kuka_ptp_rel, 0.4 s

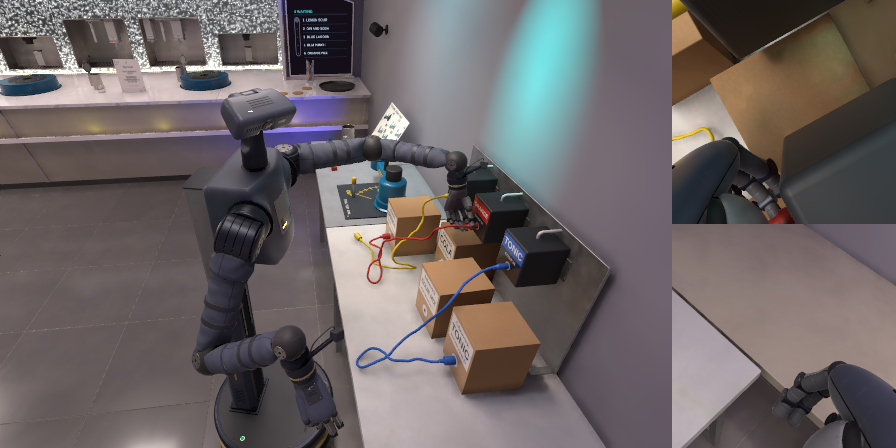R joints -17 21 41 135 25 -101 46, 328 -452 155, 13 28 -95, 51 -84 -18, 44, tips 15 17 124, 24 76 125, 6 76 125, -10 40 66, -22 39 59. L joints 90 32 -85 62 90 -79 143, 713 181 293, 39 -68 -62, 16 -61 78, 9, tips 16 -35 124, 23 -61 126, 3 -57 126, -12 -55 123, -29 -59 109. Torso joints 815. Base. Camera 405 -936 1015, -11 82 -56, 99 13 0

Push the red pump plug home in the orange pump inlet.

R: PTP_REL {A1 0.10, A2 0.05, A3 -0.17, A4 -0.03, A5 -0.12, A6 -0.06, A7 0.08}
R: GRIP(44.0)
L: PTP_REL {A1 -0.05, A2 -0.11, A3 0.01, A4 -0.30, A5 0.04, A6 0.01, A7 -0.20}
L: GRIP(27.5)
L: SET_thumb({thumb_x -3.9, thumb_y 34.6, thumb_z 10.4})
L: SET_index({index_x 0.3, index_y -21.4, index_z 4.5})
L: SET_middle({middle_x 0.3, middle_y -16.4, middle_z 3.0})
L: SET_ring({ring_x -0.1, ring_y -12.3, ring_z -0.6})
L: SET_little({little_x 0.8, little_y -11.2, little_z 0.6})
